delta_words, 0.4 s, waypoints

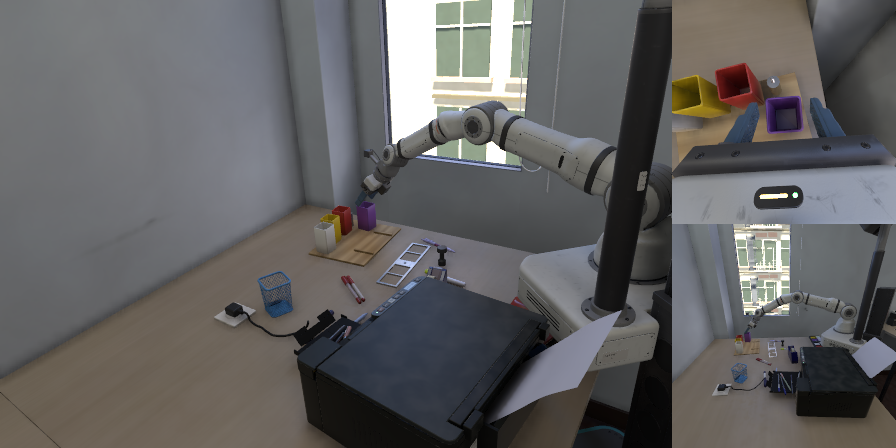R 41 665 1598, -47 79 40, 65 0 76, 65. Base. Camera 785, -4 43 90, 100 9 0

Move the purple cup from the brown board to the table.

R down 31 near 1 tipaway 0 B500500500
